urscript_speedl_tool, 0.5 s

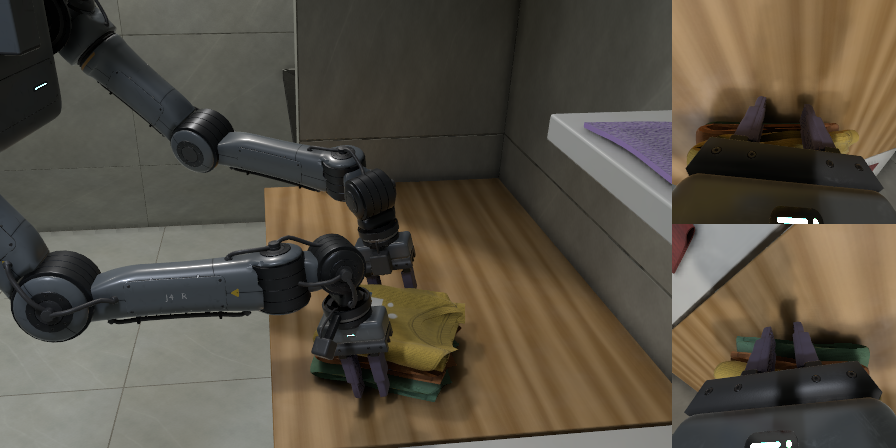R 54 659 775, 26 96 -6, -94 26 22, 28. L 110 652 993, 25 97 -6, 94 -26 -22, 49. Base. Camera 1484, 0 45 89, 100 0 0

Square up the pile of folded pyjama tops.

speedl(in_tool([-0.008, 0.001, 0.000, -0.01, -0.01, 0.00]), a=5) # right
rq_move(179) # right
speedl(in_tool([-0.026, -0.001, -0.001, 0.00, 0.00, 0.00]), a=5) # left
rq_move(121) # left
set_base([0.000, 0.000, 0.000])
